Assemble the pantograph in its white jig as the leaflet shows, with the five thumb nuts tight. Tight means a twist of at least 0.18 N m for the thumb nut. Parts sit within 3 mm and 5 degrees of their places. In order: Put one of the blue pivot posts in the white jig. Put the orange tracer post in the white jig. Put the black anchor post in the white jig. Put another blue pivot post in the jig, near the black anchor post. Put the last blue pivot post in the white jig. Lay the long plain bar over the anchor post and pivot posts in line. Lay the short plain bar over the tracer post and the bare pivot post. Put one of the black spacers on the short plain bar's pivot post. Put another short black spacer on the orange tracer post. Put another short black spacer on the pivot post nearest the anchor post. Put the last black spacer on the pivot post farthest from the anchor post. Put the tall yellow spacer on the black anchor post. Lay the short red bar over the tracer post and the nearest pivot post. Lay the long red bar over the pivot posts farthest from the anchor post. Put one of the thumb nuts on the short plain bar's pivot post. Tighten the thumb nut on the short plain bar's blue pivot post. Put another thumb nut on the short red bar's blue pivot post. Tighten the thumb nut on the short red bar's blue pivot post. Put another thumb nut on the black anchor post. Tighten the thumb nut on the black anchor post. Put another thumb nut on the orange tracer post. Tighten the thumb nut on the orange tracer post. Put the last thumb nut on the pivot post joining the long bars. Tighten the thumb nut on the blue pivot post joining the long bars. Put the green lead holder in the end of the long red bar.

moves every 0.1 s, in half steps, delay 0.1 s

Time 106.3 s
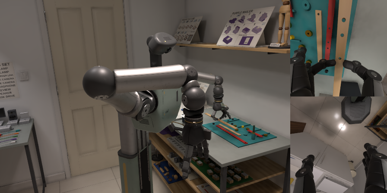C515 R534611429500600500553501585126t500425645i523574647m500574647r477574647e462533420 L633671673506600504408507462016t500519629i523414641m500486631r477419643e560576679

B493506500
Li500504502r500502501 B487511500
B482515500
B476519500
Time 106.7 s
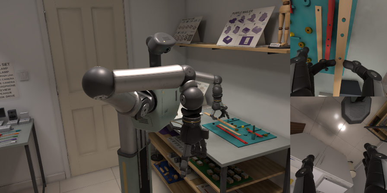C515 R532611434500600500553500585126t500425645i523574647m500574647r477574647e459534426 L631671678506600504408507462016t500519629i523419644m500486631r477422645e557576685

Li500502501 B471523500
B466526500
B463529500
B459533500
